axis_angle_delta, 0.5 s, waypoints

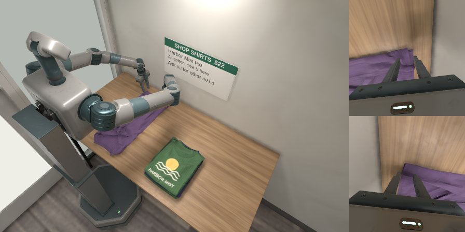R 725 -107 62, 2 14 -99, -100 0 -2, 45. L 731 111 63, 3 -14 -99, 100 0 3, 48. Base. Camera -227 -797 1319, 53 33 -78, 57 -82 4

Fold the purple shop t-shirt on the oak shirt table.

right position: 1.3 0.1 -3.9; rotation: 0.02 1.00 0.00 4.4
left position: 1.3 -0.4 -3.9; rotation: -0.05 1.00 0.00 3.6
